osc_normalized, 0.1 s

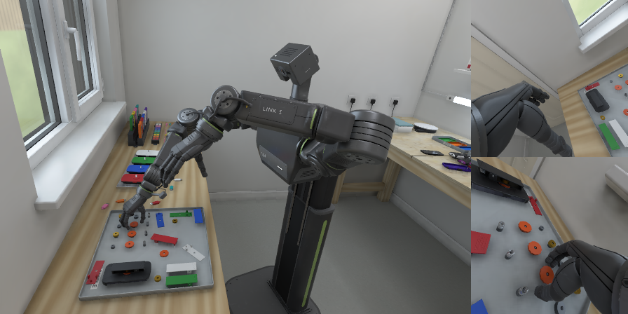R 622 -140 820, 0 0 -100, 96 27 0, 43, tips 13 12 104, 20 67 106, 5 67 105, -8 34 56, -18 33 50. L 528 213 1198, 0 0 -100, -100 0 0, 81, tips 13 10 103, 18 -89 104, 3 -90 105, -11 -90 102, -24 -88 86. Base. Camera 692 779 1525, -42 -81 -42, -90 43 8

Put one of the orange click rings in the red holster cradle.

[0.000, 0.000, 0.000, 0.000, 0.000, 0.000, 0.18, 0.000, 0.000, 0.000, 0.000, 0.000, 0.000, 0.000, 0.000, 0.000, 0.000, 0.000, 0.000, 0.000, 0.000, 0.000, 0.000, 0.000, 0.000, 0.000, 0.000, 0.000, -1.00, 0.000, 0.000, 0.000, 0.000, 0.000, 0.000, 0.000, 0.000, 0.000, 0.000, 0.000, 0.000, 0.000, 0.000, 0.000, 0.000, 0.000, 0.000]
